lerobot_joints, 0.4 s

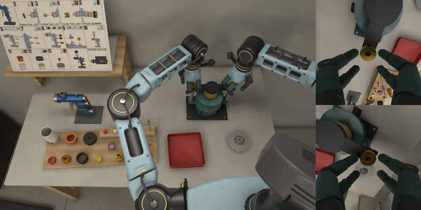R joints 106 18 -104 74 107 -86 118, 536 -64 206, 0 0 -100, 44 -90 0, 36, tips 18 -26 131, 19 26 132, -19 26 131, -19 -26 131. L joints 99 26 -94 76 -82 92 -113, 547 117 207, 0 0 -100, -95 -30 0, 36, tips 18 26 131, 19 -26 131, -19 -26 131, -19 26 131. Torso joints 646. Base. Camera -10 200 1032, 49 5 -87, 2 -100 -4
{"right_j1.pos": 106.2, "right_j2.pos": 17.6, "right_j3.pos": -104.4, "right_j4.pos": 73.8, "right_j5.pos": 107.3, "right_j6.pos": -85.6, "right_j7.pos": 117.7, "right_grip.pos": 32, "right_thumb_x.pos": 18.1, "right_thumb_y.pos": -26.3, "right_thumb_z.pos": 130.7, "right_index_x.pos": 18.6, "right_index_y.pos": 25.9, "right_index_z.pos": 131.5, "right_middle_x.pos": -18.6, "right_middle_y.pos": 25.7, "right_middle_z.pos": 131.0, "right_ring_x.pos": -18.6, "right_ring_y.pos": -25.5, "right_ring_z.pos": 130.7, "left_j1.pos": 99.3, "left_j2.pos": 26.0, "left_j3.pos": -94.1, "left_j4.pos": 75.9, "left_j5.pos": -81.9, "left_j6.pos": 91.8, "left_j7.pos": -112.6, "left_grip.pos": 32, "left_thumb_x.pos": 18.2, "left_thumb_y.pos": 25.8, "left_thumb_z.pos": 131.4, "left_index_x.pos": 18.6, "left_index_y.pos": -25.9, "left_index_z.pos": 131.1, "left_middle_x.pos": -18.6, "left_middle_y.pos": -25.9, "left_middle_z.pos": 131.0, "left_ring_x.pos": -18.6, "left_ring_y.pos": 25.5, "left_ring_z.pos": 131.0, "t1.pos": 646.4, "forward.pos": 0.0, "left.pos": 0.0, "turn_left.pos": 0.0}

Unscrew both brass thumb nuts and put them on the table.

{"right_j1.pos": 108.4, "right_j2.pos": 14.8, "right_j3.pos": -107.7, "right_j4.pos": 72.9, "right_j5.pos": 110.6, "right_j6.pos": -83.4, "right_j7.pos": 166.7, "right_grip.pos": 14, "right_thumb_x.pos": 18.1, "right_thumb_y.pos": -14.8, "right_thumb_z.pos": 130.6, "right_index_x.pos": 18.6, "right_index_y.pos": 16.9, "right_index_z.pos": 130.5, "right_middle_x.pos": -18.6, "right_middle_y.pos": 14.7, "right_middle_z.pos": 131.0, "right_ring_x.pos": -18.6, "right_ring_y.pos": -14.5, "right_ring_z.pos": 130.7, "left_j1.pos": 98.1, "left_j2.pos": 23.4, "left_j3.pos": -92.8, "left_j4.pos": 70.6, "left_j5.pos": -83.4, "left_j6.pos": 92.7, "left_j7.pos": -164.0, "left_grip.pos": 23, "left_thumb_x.pos": 18.2, "left_thumb_y.pos": 19.2, "left_thumb_z.pos": 129.9, "left_index_x.pos": 18.6, "left_index_y.pos": -18.0, "left_index_z.pos": 129.1, "left_middle_x.pos": -18.6, "left_middle_y.pos": -18.0, "left_middle_z.pos": 129.0, "left_ring_x.pos": -18.6, "left_ring_y.pos": 17.7, "left_ring_z.pos": 129.0, "t1.pos": 646.3, "forward.pos": 0.0, "left.pos": 0.0, "turn_left.pos": 0.0}
